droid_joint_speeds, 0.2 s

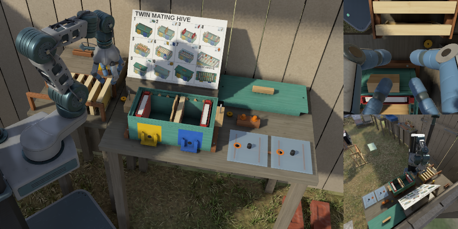R joints -15 1 -25 131 1 73 18, 424 91 213, 0 -1 -100, 100 -8 1, 45, tips 0 -32 158, 32 0 158, 0 32 157, -32 0 157. Torso joints 575. Base. Camera -160 -1023 1223, 45 54 -70, 78 -62 2

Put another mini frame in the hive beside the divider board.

[-0.61, -0.04, -0.18, 0.36, 0.00, -0.17, 0.65, 0.72, 0.000, 0.000, 0.000, 0.000, 0.000, 0.000, 0.000, 0.000, 0.000, 0.000, 0.000, 0.000, 0.000, 0.000, 0.000, 0.00]
